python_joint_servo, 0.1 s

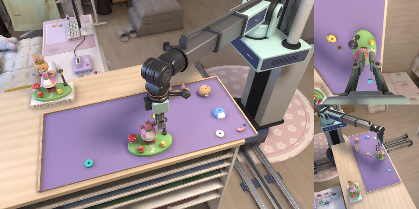R joints -35 99 188 188 0 -99 -143, 726 472 979, -1 0 -100, 4 100 0, 13. Torso joints 591. Base. Camera 879 1042 1669, -17 -68 -71, -96 29 -4
arm.servo_j([-0.609, 1.722, 0.188, 0.188, 0.001, -1.729, -2.497])
arm.gripper.move(0.013)
torso.move(0.591)
base.move(0.000, 0.000, 0.000)

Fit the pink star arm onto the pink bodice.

arm.servo_j([-0.608, 1.721, 0.188, 0.188, 0.001, -1.728, -2.497])
